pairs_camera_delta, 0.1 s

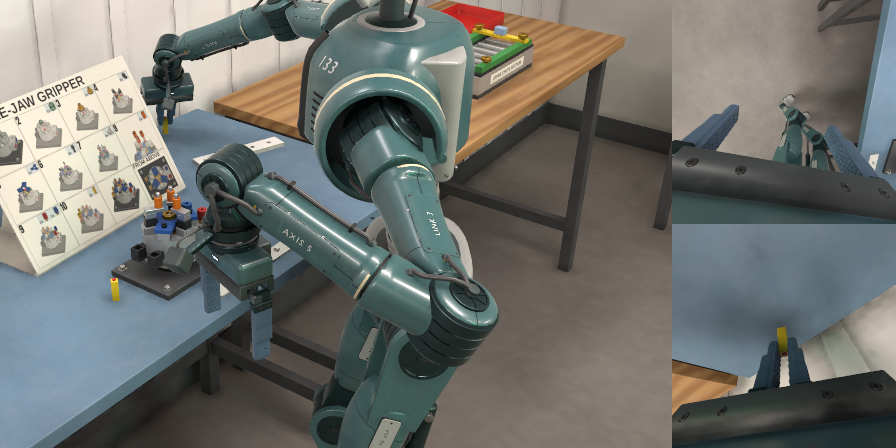R -396 -245 2271, -18 61 77, -93 15 -34, 11. L -125 126 1226, -2 87 49, -58 -41 71, 110. Base. Camera 945, 3 -87 -48

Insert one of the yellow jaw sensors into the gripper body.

R: position x=+1 y=-31 z=-17 rotation rx=+0.0 ry=+0.1 rz=+0.0 grip=-3 | L: position x=+0 y=+0 z=+0 | base forward=+0 left=+0 turn_left=+0.0
